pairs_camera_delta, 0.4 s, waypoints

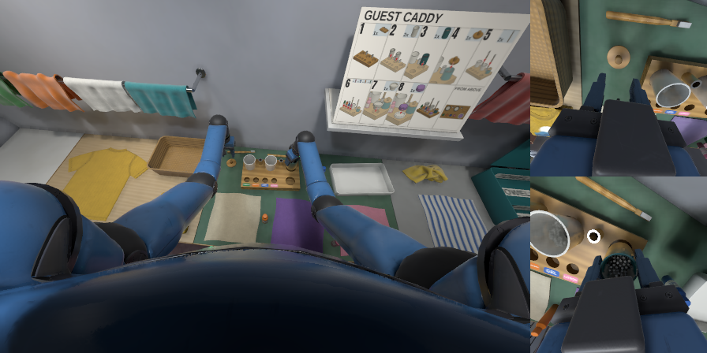R 145 -86 953, -10 31 95, 86 -46 24, 55. L -199 -121 953, 0 47 88, 100 7 -4, 44. Base. Camera 902, 0 -47 -88

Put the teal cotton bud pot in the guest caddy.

R: position x=+0 y=+3 z=+8 rotation rx=+0.1 ry=+0.0 rz=+0.0 grip=-6 | L: position x=+0 y=+0 z=+0 | base forward=+0 left=+0 turn_left=+0.0
